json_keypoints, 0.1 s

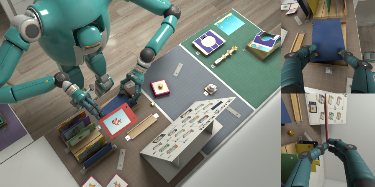R 481 -206 987, 96 16 -22, 22 1 98, 0, tips 0 -7 144, 12 6 146, -12 6 146. L 430 -6 872, 18 -69 -70, -98 -7 -19, 61, tips 0 40 146, 12 -37 147, -12 -39 146. Base. Camera 916 -420 2016, -34 36 -87, 65 76 6
{"right": {"points": [365.5, -224.4, 1012.9, 478.9, -205.8, 977.1, 483.3, -205.5, 996.6], "thumb": [0.0, -6.5, 144.4], "index": [11.5, 6.1, 146.3], "middle": [-11.5, 5.9, 145.8]}, "left": {"points": [408.3, 77.3, 955.8, 390.0, -8.3, 864.2, 469.6, -2.9, 879.3], "thumb": [0.0, 40.4, 145.8], "index": [11.5, -36.8, 146.7], "middle": [-11.5, -39.0, 146.5]}, "base": [0.0, 0.0, 0.000]}

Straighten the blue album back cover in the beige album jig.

{"right": {"points": [365.5, -224.4, 1012.9, 478.9, -205.7, 977.1, 483.3, -205.5, 996.7], "thumb": [0.0, 17.3, 129.7], "index": [11.5, -15.9, 134.3], "middle": [-11.5, -12.8, 135.7]}, "left": {"points": [408.3, 77.4, 955.8, 399.2, -7.7, 866.0, 460.5, -3.5, 877.6], "thumb": [0.0, 31.4, 143.8], "index": [11.5, -31.8, 145.7], "middle": [-11.5, -32.0, 145.5]}}
